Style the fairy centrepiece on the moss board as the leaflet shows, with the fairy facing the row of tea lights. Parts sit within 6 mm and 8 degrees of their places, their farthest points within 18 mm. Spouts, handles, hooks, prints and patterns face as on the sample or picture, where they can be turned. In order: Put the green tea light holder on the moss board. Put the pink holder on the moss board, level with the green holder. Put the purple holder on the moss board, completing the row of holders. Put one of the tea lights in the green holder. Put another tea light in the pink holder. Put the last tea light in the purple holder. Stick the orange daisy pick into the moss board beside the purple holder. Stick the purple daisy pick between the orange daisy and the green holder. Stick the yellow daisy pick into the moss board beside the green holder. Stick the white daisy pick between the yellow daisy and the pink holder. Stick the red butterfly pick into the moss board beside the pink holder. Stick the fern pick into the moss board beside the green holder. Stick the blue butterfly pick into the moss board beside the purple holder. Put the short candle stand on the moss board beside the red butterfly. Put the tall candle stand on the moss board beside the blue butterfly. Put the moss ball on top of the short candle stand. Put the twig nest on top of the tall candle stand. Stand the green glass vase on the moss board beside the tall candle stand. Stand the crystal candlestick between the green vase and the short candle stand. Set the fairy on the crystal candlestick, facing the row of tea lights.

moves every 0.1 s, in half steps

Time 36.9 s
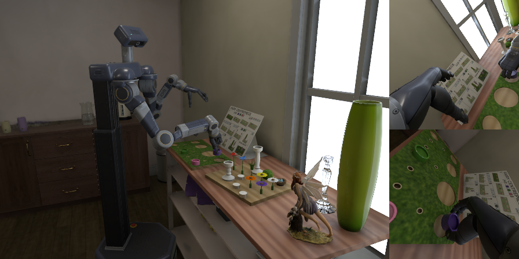C514 R531641659529596501495500600042t515518624i524575625m506574625r490543556l478542551e459603587 L505577719534594493408534518096t515512623i521394624m504394625r487393622l472396602e422598753

R480498600502498499500
R473498598
R464498595500498500500
R457500592500496500500
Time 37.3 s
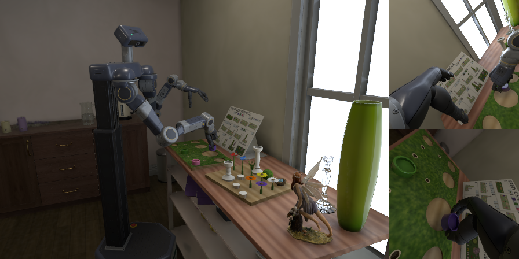C514 R525641681529596501494500600042t515518624i524575625m506574625r489543556l478542551e463600597 L505577719534594493408534518096t515512623i521394624m504394625r487393622l472396602e422598753

R449498588e509492538
R441498584e504494535
R434498579502498499500
R428500574
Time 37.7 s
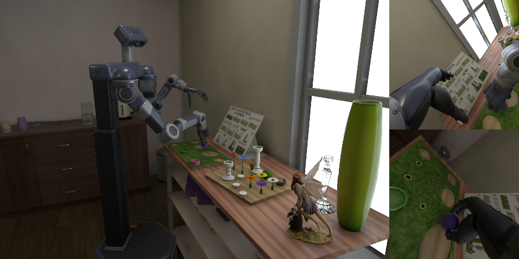C514 R512641699529596502492500600042t515518624i524575625m506574625r489543556l478542551e464599605 L505577719534594493408534518096t515512623i521394624m504394625r487393622l472396602e422598753

R422500569502498499500
R418498564
R416498561500498500500
R413500558500498500500
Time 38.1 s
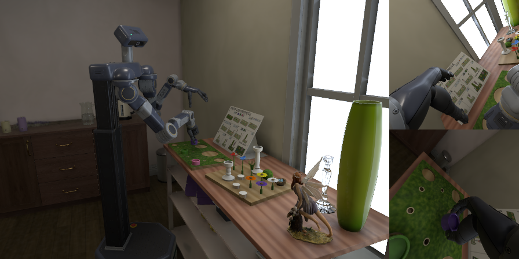C514 R494641714529596502491500600042t515518624i524575625m506574625r489543556l478542551e461600613 L505577719534594493408534518096t515512623i521394624m504394625r487393622l472396602e422598753

R412500556502498499500
R412498556502498499500
R412498556500498500500
R415498556500498500500
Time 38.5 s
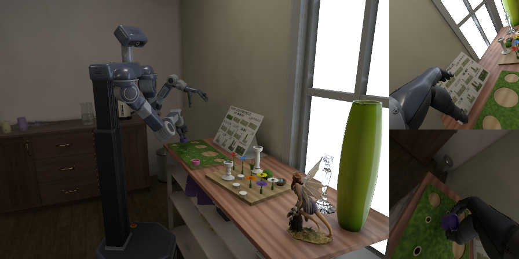C514 R475642727529596503489500599042t515518624i524575625m506574625r489543556l478542551e457600622 L505577719534594493408534518096t515512623i521394624m504394625r487393622l472396602e422598753

R424500549
R437504540
R454510529
R470514517
